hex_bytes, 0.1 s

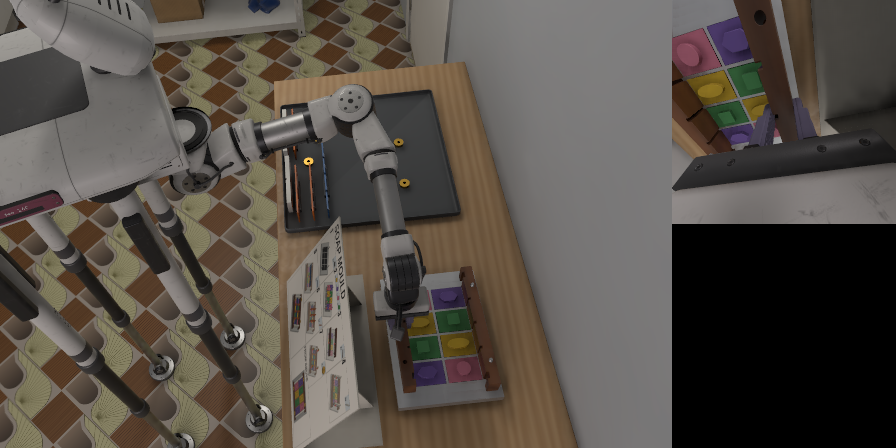R 57 1232 576, 0 100 0, -100 0 -8, 26. Base. Camera 1336, -6 82 57, 100 7 0

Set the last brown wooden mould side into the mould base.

80180382B800800800D8F800800800
